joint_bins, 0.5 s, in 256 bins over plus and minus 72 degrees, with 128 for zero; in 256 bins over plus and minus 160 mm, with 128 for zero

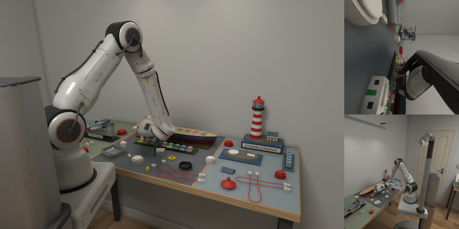R joints 38 38 123 -51 -75 -18, 628 -172 37, 80 -17 -58, 34 92 20, 0, tips 24 53 153, 26 79 156, 9 64 89, -14 61 80, -31 59 72. Torso joints 554. Base. Camera -575 -410 534, 95 11 -29, 11 -99 -2

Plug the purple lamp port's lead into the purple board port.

128 130 127 129 128 127 0 128 128 128 128 128 128 128 128 128 128 128 128 128 128 128 128 128 128 128
